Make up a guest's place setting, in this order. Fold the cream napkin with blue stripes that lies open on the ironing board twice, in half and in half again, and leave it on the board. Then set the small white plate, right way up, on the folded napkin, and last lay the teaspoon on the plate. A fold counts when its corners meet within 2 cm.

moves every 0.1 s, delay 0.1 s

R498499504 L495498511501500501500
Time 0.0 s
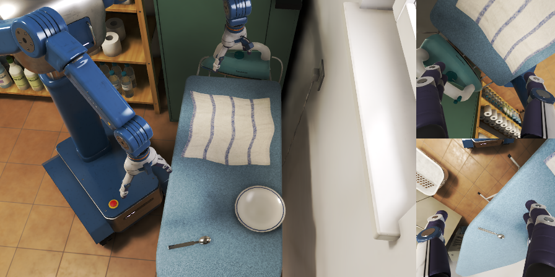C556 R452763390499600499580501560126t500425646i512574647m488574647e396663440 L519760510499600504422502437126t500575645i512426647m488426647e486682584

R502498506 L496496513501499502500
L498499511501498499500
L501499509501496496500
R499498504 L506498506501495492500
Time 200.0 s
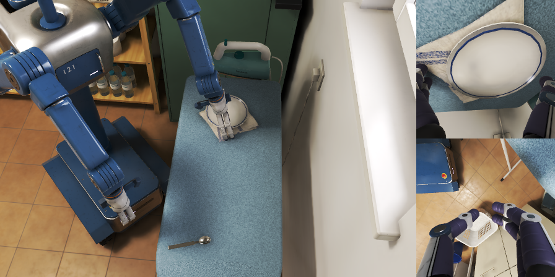C556 R433789377500600500564500423021t500481645i512518646m488518647e383686431 L515797477528594518489484598126t500595633i512406634m488407634e467677511

L493501502
L493501502
L494501502
L496501502
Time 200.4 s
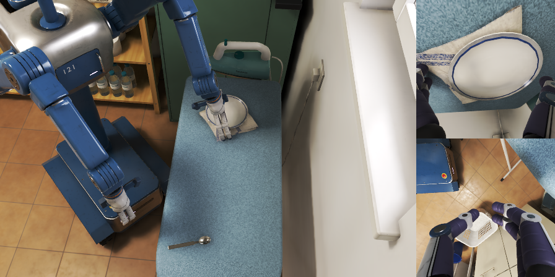C556 R433789377500600500564500423021t500481645i512518646m488518647e383686431 L512797476528594518489484598126t500595633i512407634m488407634e464676509

hold
hold
L498500503
L498499503
L499497503
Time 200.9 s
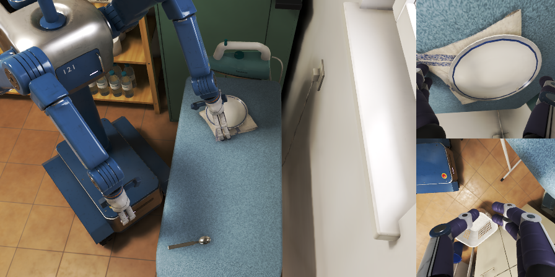C556 R433789377500600500564500423021t500481645i512518646m488518647e383686431 L512797476528594518489484598126t500595633i512407634m488407634e464676509

L500495503
L500493503
L501491504
L501490504i500499500
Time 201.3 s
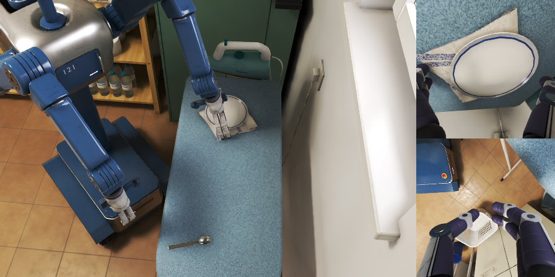C556 R433789377500600500564500423021t500481645i512518646m488518647e383686431 L512794477528594519490483598126t500595633i512408635m488407634e463675510

L501491504
L501493504
hold
L500497503
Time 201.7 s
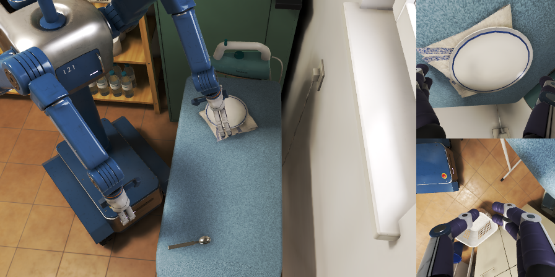C556 R433789377500600500564500423021t500481645i512518646m488518647e383686431 L512792477528594519490483598126t500595633i512407634m488407634e463673512

hold
hold
hold
L500502502
L501505502
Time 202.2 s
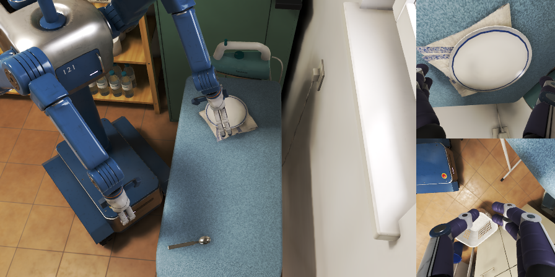C556 R433789377500600500564500423021t500481645i512518646m488518647e383686431 L512792477528594519490483598126t500595633i512407634m488407634e463674512

L502507501
L502509501
L501509502
L501507503
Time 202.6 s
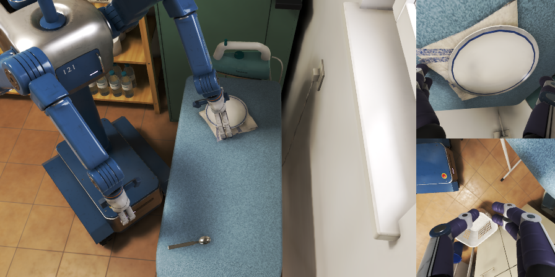C556 R433789377500600500564500423021t500481645i512518646m488518647e383686431 L514795477528594520490483598126t500595633i512407634m488407634e465676510

L500505503
L499503502
Li500501500
L498502501
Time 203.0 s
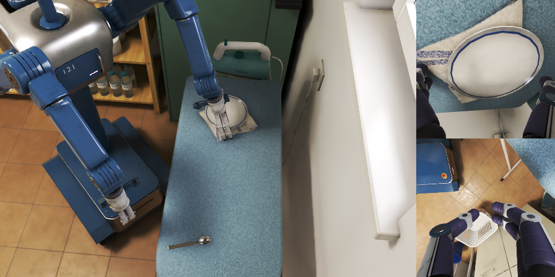C556 R433789377500600500564500423021t500481645i512518646m488518647e383686431 L514797477528594518490484598126t500595633i512406634m488407634e466677510

L496502500
L495501500
L495501499
L495501499
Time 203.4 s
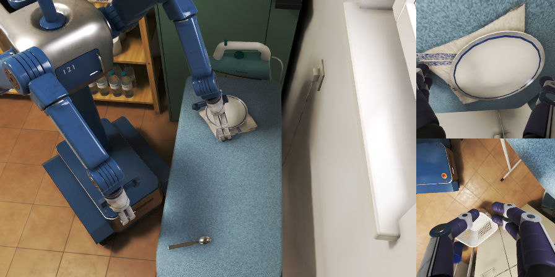C556 R433789377500600500564500423021t500481645i512518646m488518647e383686431 L512797475528594518489484598126t500595633i512407634m488407634e464676508

L496501500
L497501501
hold
L498501502
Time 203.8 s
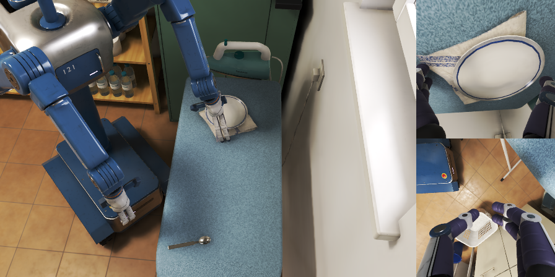C556 R433789377500600500564500423021t500481645i512518646m488518647e383686431 L511797474528594518489484598126t500595633i512408634m488407634e463676507

hold
Li500499500
hold
Lt500505495i500490495m500493496
L499499502t500505494i500489493
L500497502t500505495i500489493
L500494502i500498498
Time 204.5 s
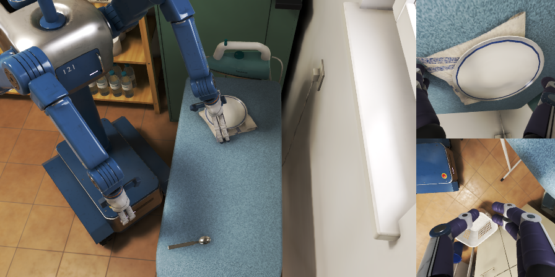C556 R433789377500600500564500423021t500481645i512518646m488518647e383686431 L511797474527594519490484598126t500598629i512399630m488401631e462676507

L500491504i500502501
L501488505500501500500
L502489505500504501500i500502501
L502491506500507502500
